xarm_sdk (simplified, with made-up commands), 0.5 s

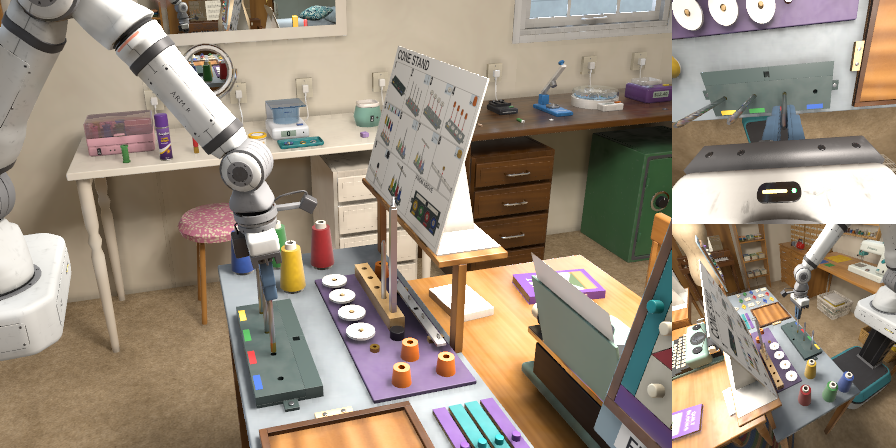R 520 -197 150, 9 0 -100, -5 -100 0, 9. Camera 355 -1150 671, 26 88 -39, 95 -30 -3
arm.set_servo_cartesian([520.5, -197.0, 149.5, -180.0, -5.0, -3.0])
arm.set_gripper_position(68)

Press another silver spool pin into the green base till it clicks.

arm.set_servo_cartesian([520.8, -197.1, 140.6, -179.9, -5.0, -3.0])
arm.set_gripper_position(0)
